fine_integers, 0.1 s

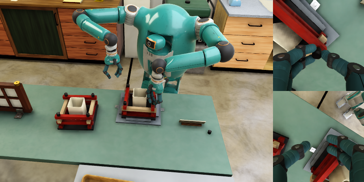R 371 -188 157, 1 0 -100, -80 59 -1, 30, tips 0 -24 146, 12 23 147, -12 23 146. L 462 111 140, -1 -5 -100, 49 87 -5, 8, tips 0 12 144, 12 -12 146, -12 -13 146. Base. Camera 1280 377 945, -69 -31 -65, -42 91 1
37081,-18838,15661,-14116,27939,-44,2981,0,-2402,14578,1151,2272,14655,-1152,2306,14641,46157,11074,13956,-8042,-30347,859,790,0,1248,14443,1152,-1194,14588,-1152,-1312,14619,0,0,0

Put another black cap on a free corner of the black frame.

37087,-18825,15654,-14114,27942,-44,2983,0,-2413,14575,1152,2241,14676,-1151,2234,14672,46138,11102,13203,-8045,-30321,932,0,0,276,14040,1151,-489,14295,-1152,-405,14297,-3,6,1
